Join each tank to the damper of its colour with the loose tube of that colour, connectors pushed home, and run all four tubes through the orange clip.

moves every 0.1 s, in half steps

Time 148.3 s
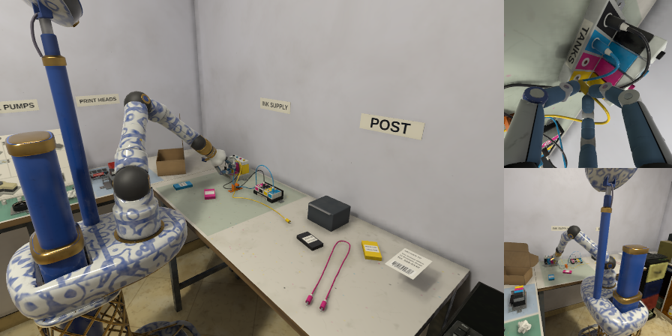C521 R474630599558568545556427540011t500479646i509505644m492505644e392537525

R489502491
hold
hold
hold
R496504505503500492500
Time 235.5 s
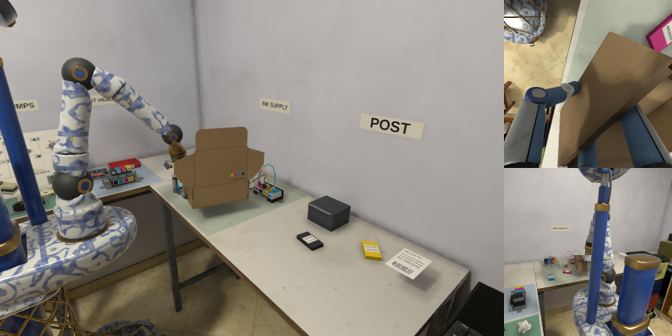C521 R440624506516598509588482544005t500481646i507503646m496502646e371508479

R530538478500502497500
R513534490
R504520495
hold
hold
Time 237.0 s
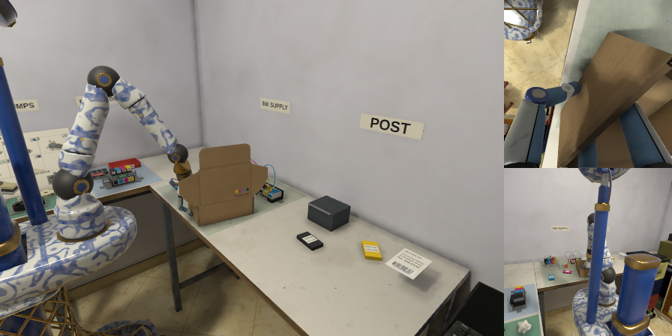C521 R444640503517598508588481543005t500481646i507503646m496502646e384514490

R500508500
hold
hold
R500500500t500508496i489495493m512493492
Rt500503498i499501497m501500497
Rt500497500i510507500m488507500
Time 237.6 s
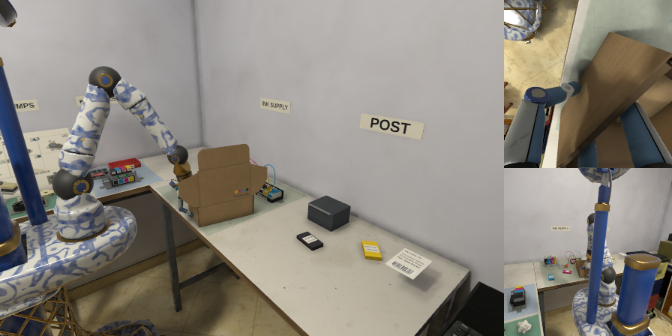C521 R444641503517598508588481543007t500481646i508504646m495503646e384514490

Rt500495501i513509501m484510501
Rt500495501m483509501
Ri507504501m490505501
Rt500499500m496502500
hold
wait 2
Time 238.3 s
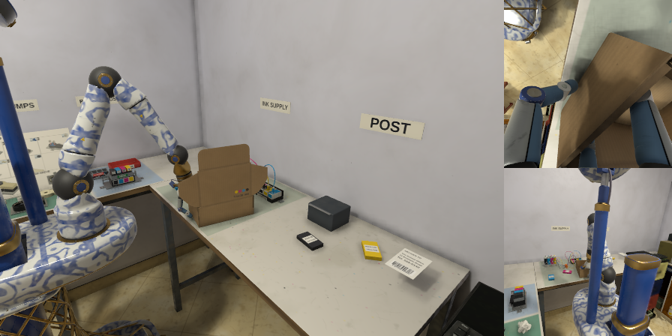C521 R444641503517598508588481543032t500476646i521512647m479512647e384514490

R500478500t500495500i505503500m495503500
R500454500t500493500i506504500m494503500
R499432502m495503500
R500420500
R500414500499500502500
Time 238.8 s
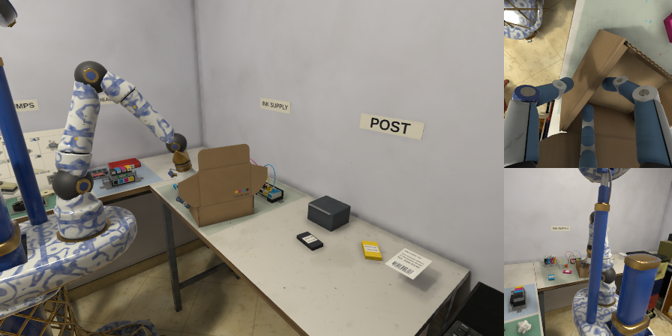C521 R444627503518598508588480543045t500469646i526515647m473515647e375510483

R496412502
R484416508
R469422514
R454434520
R447446522
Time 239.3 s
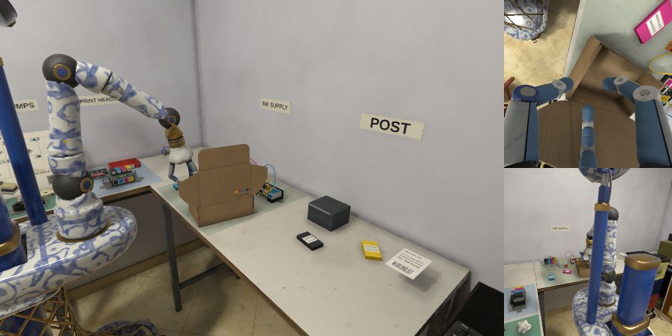C521 R438606506517598508588481543046t500469646i527516647m473516647e365505465

R453460521
R464472517
R479484511
hold
hold
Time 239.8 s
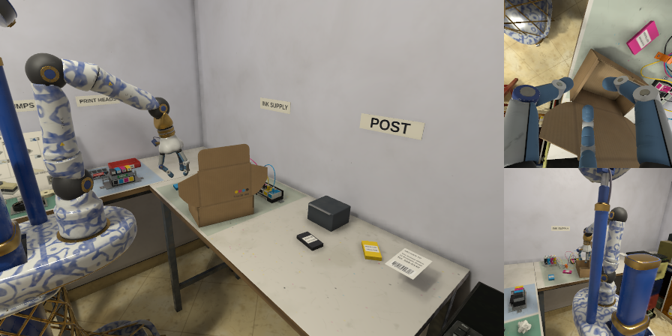C521 R430599510517598508588481544046t500469646i527516647m473516647e362505456

hold
hold
hold
hold
hold
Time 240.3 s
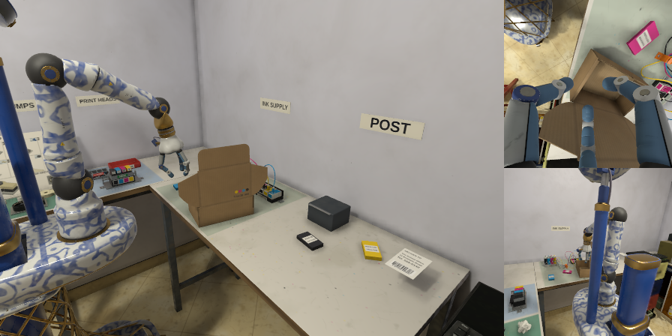C521 R430599510517598508588481544046t500469646i527516647m473516647e362505456

hold
hold
hold
hold
hold
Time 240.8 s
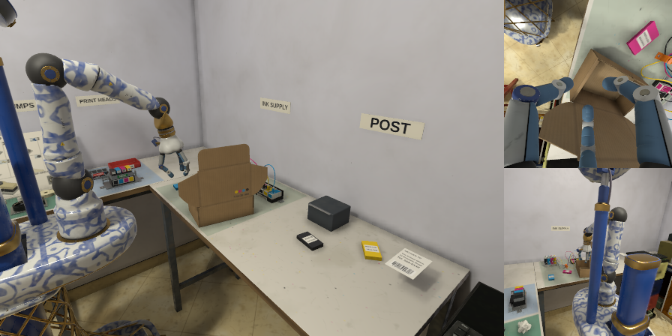C521 R430599510517598508588481544046t500469646i527516647m473516647e362505456

done
